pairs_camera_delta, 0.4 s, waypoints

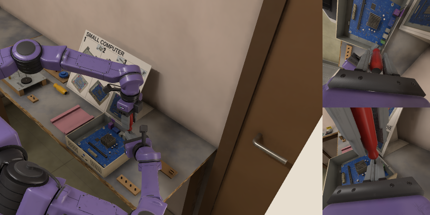R -126 109 1210, -42 -36 84, 91 -22 36, 4. L -121 56 1165, -8 75 65, 49 -54 69, 38. Base. Camera 974, 8 -75 -66

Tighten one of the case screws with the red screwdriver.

R: position x=+0 y=+0 z=+0 rotation rx=+0.0 ry=-0.1 rz=+0.1 grip=+2 | L: position x=+1 y=+0 z=+0 rotation rx=+0.3 ry=-3.0 rz=-2.6 grip=-26 | base forward=+0 left=+0 turn_left=+0.0
